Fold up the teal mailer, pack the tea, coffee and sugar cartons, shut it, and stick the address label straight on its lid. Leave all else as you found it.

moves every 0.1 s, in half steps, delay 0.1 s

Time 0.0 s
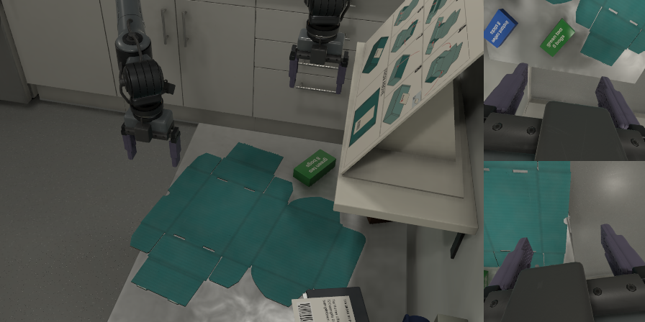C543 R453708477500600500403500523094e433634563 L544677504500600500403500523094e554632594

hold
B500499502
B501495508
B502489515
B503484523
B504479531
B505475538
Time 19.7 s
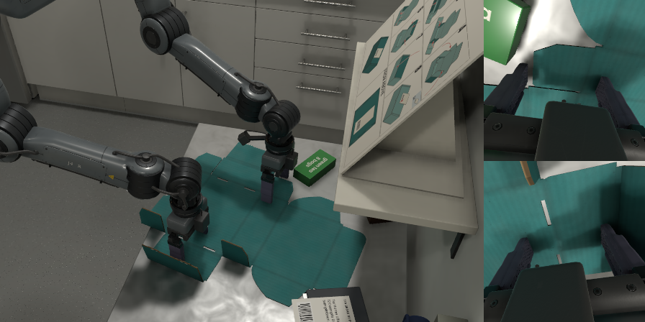C543 R473746444501600500455500411094e386671456 L524746491498600496455496411094e456664545

L485504480
L485502483
L486490485
L485476483
L481462478
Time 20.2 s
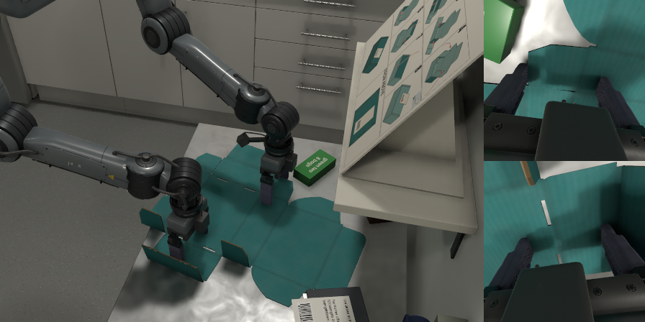C543 R473746444500600500455500411094e385671456 L524745489499600498455497411094e456664544

L477452470
L468448454
L460452437
L452476424
L451504419
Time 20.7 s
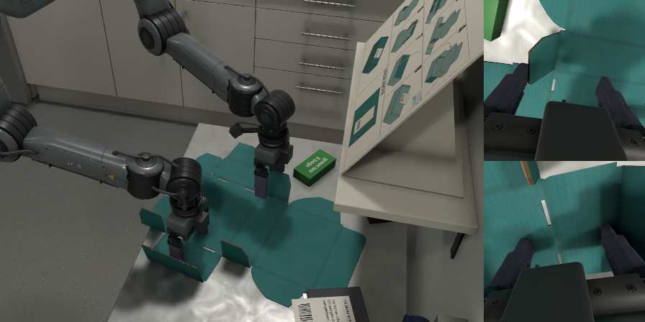C543 R473746444500600500454500411094e385670456 L519730479500600498455498411094e454664543

L454538425
L463568441e505480460
L476584472e516482472
L487568491e512486482
L498510513e495508511
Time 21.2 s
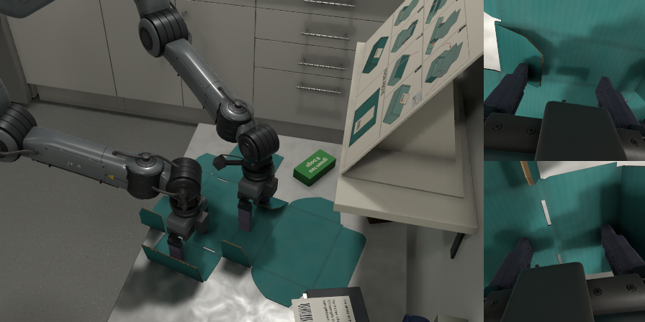C543 R473746444501600500454500411094e386670456 L510742464499600498455497411094e457659532

L506460545e476532546
L496456584
L477476612
L455498624
L437512622
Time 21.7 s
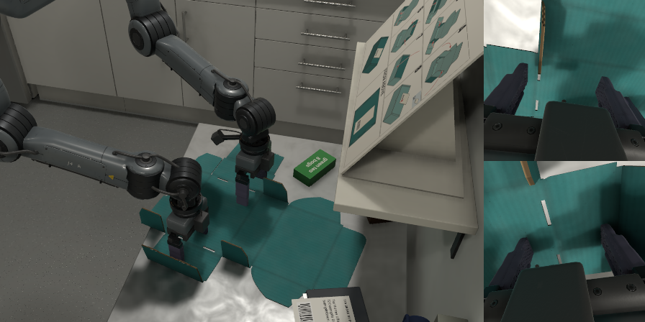C543 R473746444501600500454500411094e386670456 L508736483499600496455495411094e448667547

L419520612
L412524598
L415524580
L425524565
L449526543
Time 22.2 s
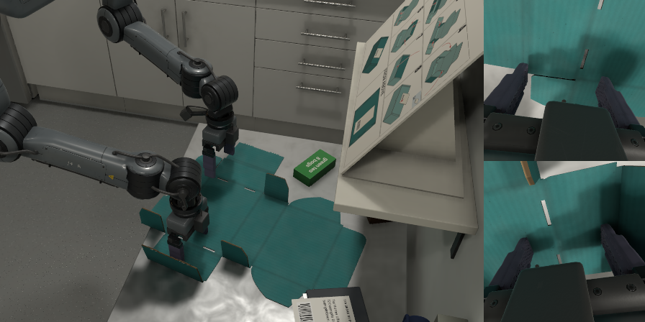C543 R473746444501600500454500411094e386670456 L487741509498600496454495411094e424671571

L473524523
L490522508
L494520501
L493512493
L490504486
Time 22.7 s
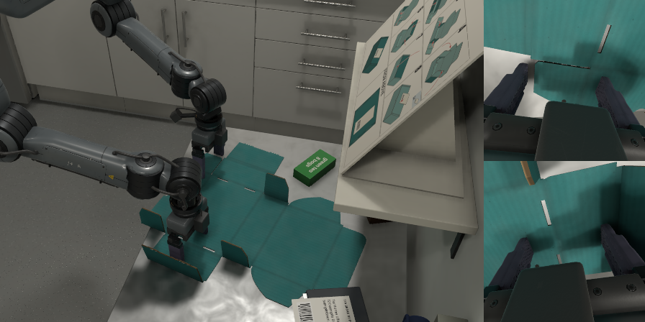C543 R473746444501600500454500411094e386670456 L481747513498600496455496411094e418670576

L487504479
L488502482
L491490489
L489476488
L488460482
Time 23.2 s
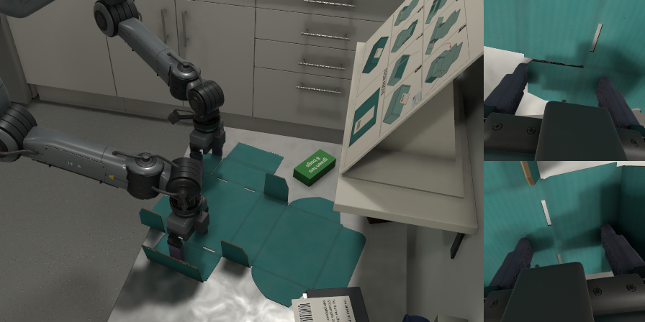C543 R473746444501600500455500411094e385670456 L480744511499600497455497411094e420670577

L485450473
L475444454
L468448437
L459472422
L457500418
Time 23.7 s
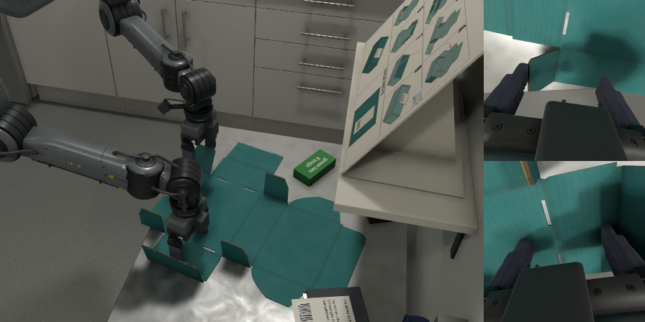C543 R473746444501600500455500411094e385670456 L476731502499600499455498411094e423671577

L459536422
L464566435
L479586464
L486562481
L507508512
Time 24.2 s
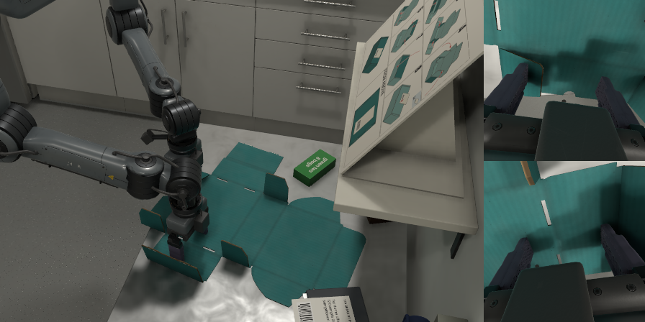C543 R473746444501600500455500411094e386671456 L467742485498600497455497411094e428672567

L531456536
L575450550
L608470558
L625492572
L625510587
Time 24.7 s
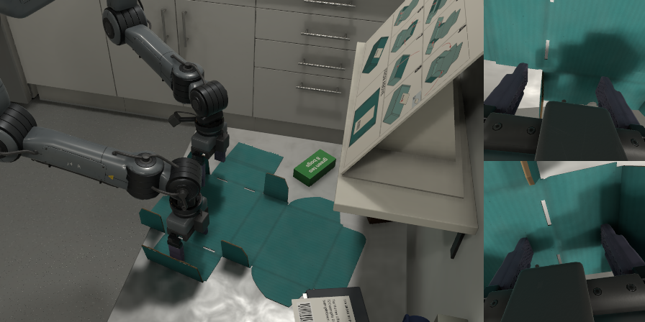C543 R473746444501600500455500411094e386670456 L486735497498600496454495411094e427671568

L610522594
L591528590
L560534572
L531534550
L510522528
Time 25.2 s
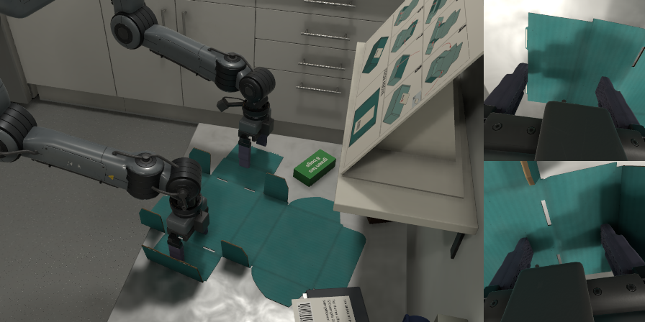C543 R473746444501600500455500411094e386670456 L511742518498600496454495411094e434671563

L500508510
hold
hold
L499514502
L497524501
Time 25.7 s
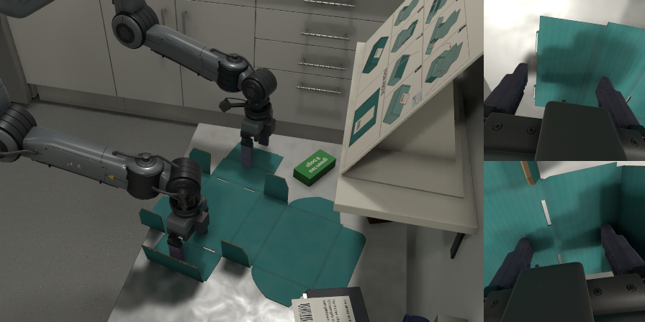C543 R473746444501600500455500411094e386670456 L512744520498600496454496411094e434671564

L493516493
L490504486
L487504484
L488502485
L491490492
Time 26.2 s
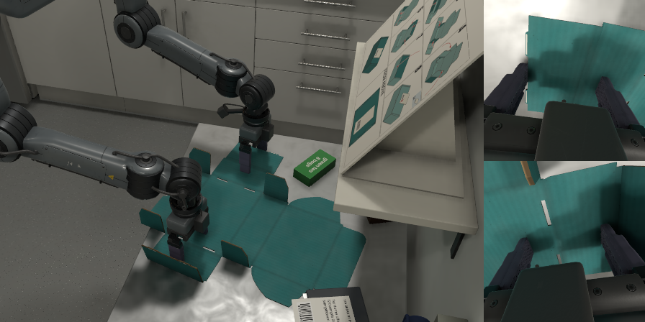C543 R473746444501600500455500411094e386670456 L511747518499600497455497411094e435671565

L491476489
L487462484
L484452474
L474446456
L467448439
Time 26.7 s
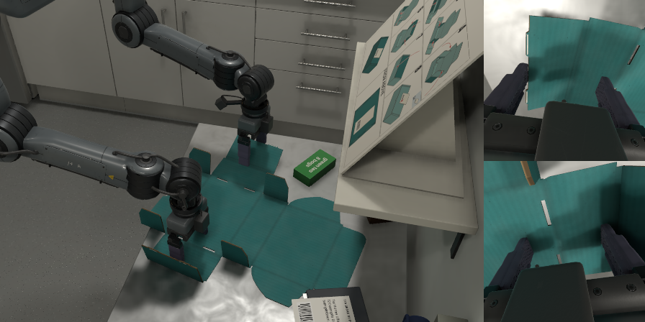C543 R473746444500600500455500411094e385670456 L510737516499600498455498411094e434671565

L458472423
L454502418
L456536422
R489524505 L462566435
L476584464
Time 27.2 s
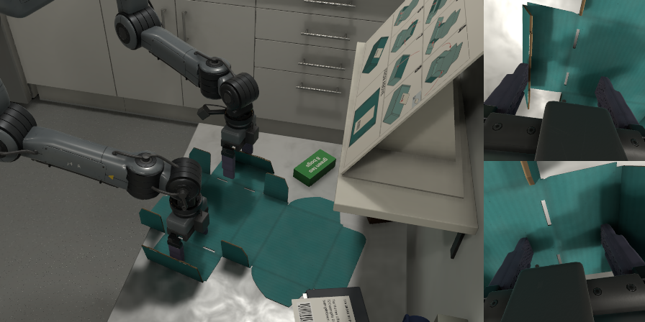C543 R473746444501600500455500411094e386670456 L499732495499600499455499411092e436671562

L491572489
L492512490
R491522506 L495460497
R497506508 L498434503
R505488511502494501500 L499428509499504497486
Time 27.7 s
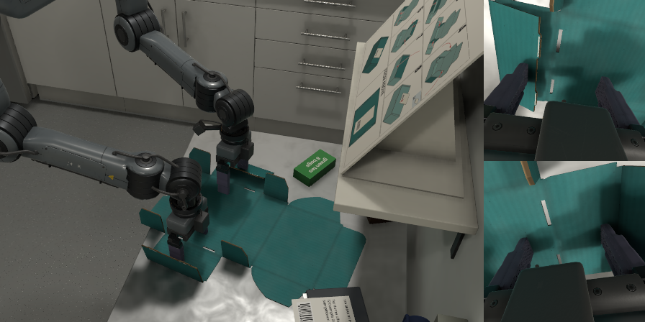C543 R473746444500600500455500411094e386670456 L498737492498600496455496411094e436671559

R513472523504462498500 L488438518497528476500
R522462532507428493500 L473450523494554455500
R527470552511408488500 L448466535499576456500
R540478573514400483500 L433480546507592464500
R551490582513398480500 L434496552516602480500
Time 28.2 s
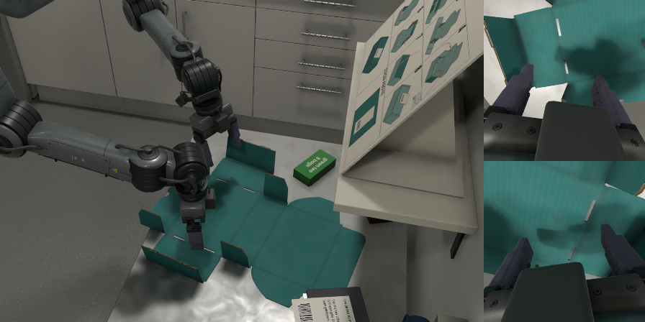C543 R479739454505600508512507401094e388670459 L489722498524596489421513441080e438670583

R551504585510400478500 L439510555528608495500
R538516572506404477500 L452522540532606507500
R528526555502408475500 L467532528533596520500
R518528534501436481500 L479528517524564518500
R509528516 L489514505509526508500
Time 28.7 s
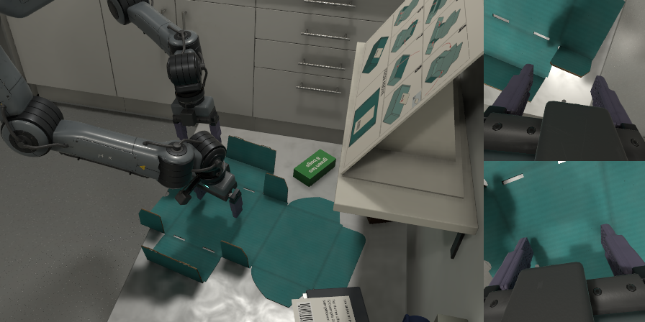C543 R490742474512597522587501450094e400667455 L476726510511599494407513533080e426669590

R500530510501496498500
R493532503
R491526496
R491528496
hold
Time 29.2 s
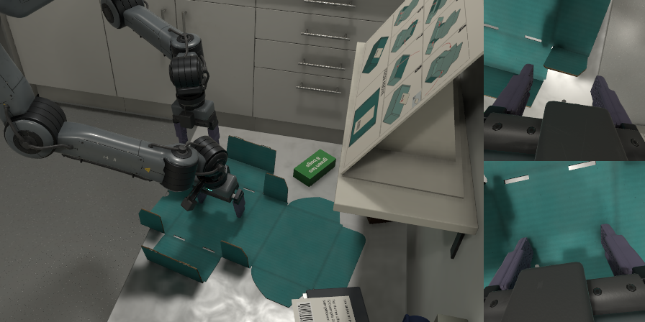C543 R490746476512596524589500455094e403666453 L476727510510599495408511539080e423669586

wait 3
L501498498
hold
L500498500
hold
hold
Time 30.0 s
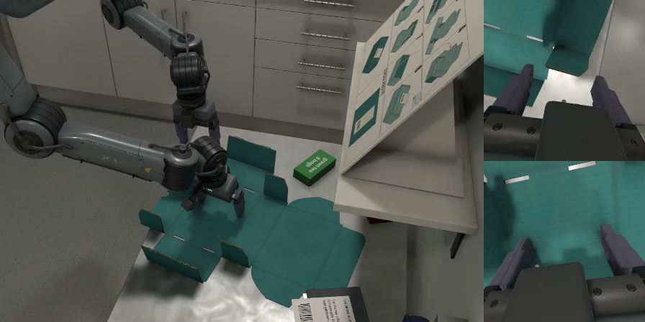C543 R490746476512596524589500455094e403666453 L476727510510599495408511539080e423670585

L494544494507508512500
L492582490511514519500
L496572488507510514500
L503546495
L508522498
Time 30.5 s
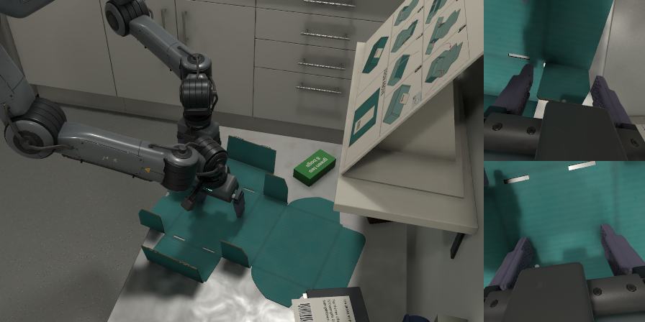C543 R491746476512596524589500455094e403666453 L476741508499600500411499545080e427671579

L512502496
L512486493
L518474491
L525468488
L530464484
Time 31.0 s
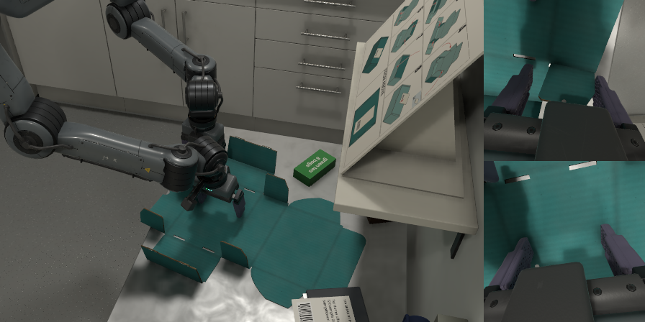C543 R491745475512596524589500455094e403666453 L479739507498600501411498545081e428671576

L535466480
R488528499 L542468478
L547474476
L550480473
L551490471
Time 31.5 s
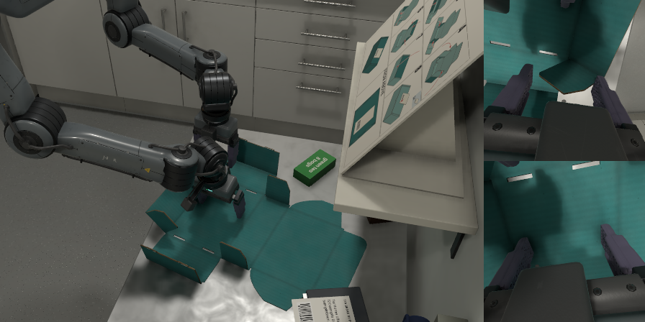C543 R491746475512596523589500454094e403666453 L488731502497600501411497545081e429671565

L548498475
L543504479
R488524499 L537506481
R491508496 L518514488
R492488490497500501500 L499520494
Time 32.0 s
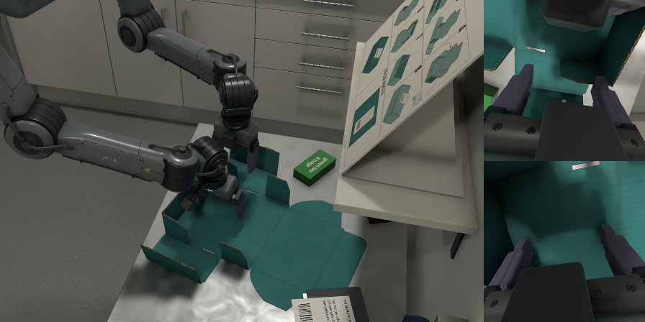C543 R491745475512596523589500454094e402666453 L499730496499600501411498545080e439670557

R490456483488502497500 L490520500
R489428481476502489500
R478416478467504485500
R473412479463506483500
R462428489470504484500
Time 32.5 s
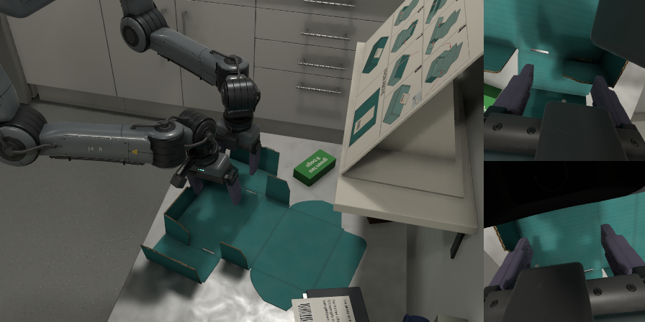C543 R488729470521598503587483454094e393668451 L500730495498600501411498546080e441670557

R453450502481502489500
R454482515498500499500
R463516523513500509500
R483554525528498516500
R503582524536496522500 L489518502
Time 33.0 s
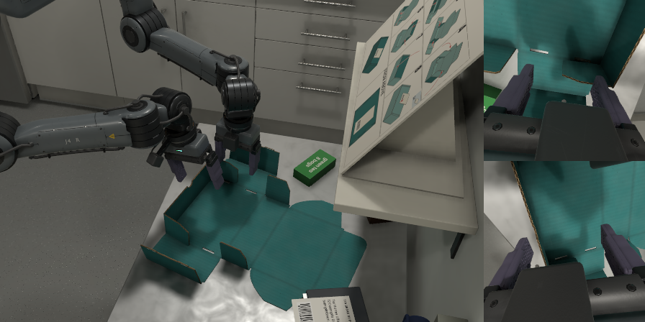C543 R479723473523597499586480454094e382670448 L500730495498600501411498546080e441670557

R514586522534494521500 L489518502
R515576517529494515500
R512558508518496510500
R507542504506498506500
R497536501501500503500
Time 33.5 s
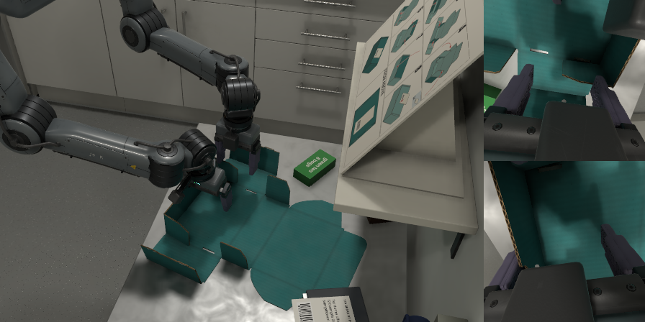C543 R483743478508596525590504456094e395669459 L500730495498600501411498546080e440670557

R488536497 L488514504
R486528495 L493494503495500489500
L504474498489500481500
R486526495 L544466484488498478500
L584470465489498481500
